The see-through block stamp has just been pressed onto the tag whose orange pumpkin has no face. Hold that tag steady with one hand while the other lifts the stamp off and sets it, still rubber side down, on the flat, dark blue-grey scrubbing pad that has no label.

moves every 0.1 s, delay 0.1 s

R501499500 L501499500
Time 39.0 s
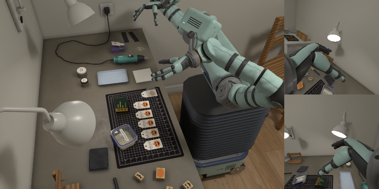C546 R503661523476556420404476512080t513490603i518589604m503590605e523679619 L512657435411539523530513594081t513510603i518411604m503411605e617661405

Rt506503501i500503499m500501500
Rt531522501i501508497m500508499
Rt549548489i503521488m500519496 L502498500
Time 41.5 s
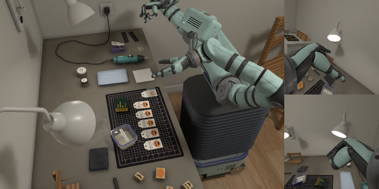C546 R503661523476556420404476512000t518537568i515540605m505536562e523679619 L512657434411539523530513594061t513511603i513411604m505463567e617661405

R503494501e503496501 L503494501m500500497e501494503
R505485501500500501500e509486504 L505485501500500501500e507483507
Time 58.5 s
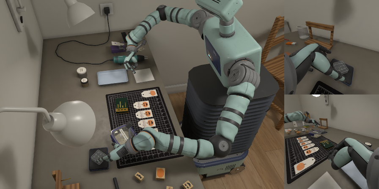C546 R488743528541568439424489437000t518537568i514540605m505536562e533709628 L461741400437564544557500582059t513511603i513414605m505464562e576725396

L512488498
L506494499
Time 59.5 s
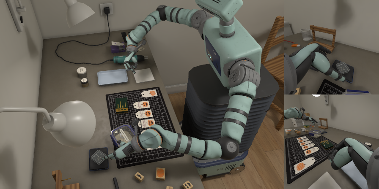C546 R488743528541568439424489437000t518537568i514540605m505536562e532709628 L467736398438565545558500581060t513511603i513414605m505464562e581723393

hold
hold
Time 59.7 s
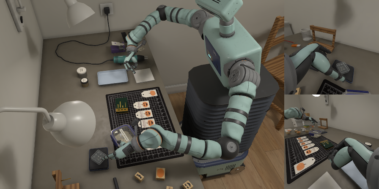C546 R488743528541568439424489437000t518537568i514540605m505536562e532709628 L467736399438565545558500581060t513511603i513414605m505464562e581723393

done
